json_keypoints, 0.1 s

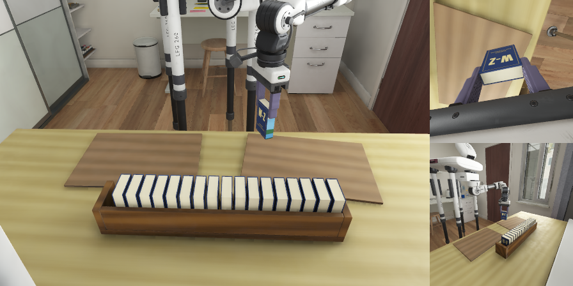R 595 -1 880, 0 0 -100, -100 -6 0, 60. Base. Camera 1212 -307 1259, -78 21 -59, 27 96 -2
{"arm": {"points": [595.3, -1.0, 1000.1, 634.8, 1.7, 880.0, 555.1, -2.8, 880.2]}, "base": [0.0, 0.0, 0.000]}

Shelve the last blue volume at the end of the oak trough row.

{"arm": {"points": [613.3, -49.4, 1049.3, 646.2, -36.2, 928.9, 578.9, -64.3, 929.6]}, "base": [0.1, 0.0, 0.000]}
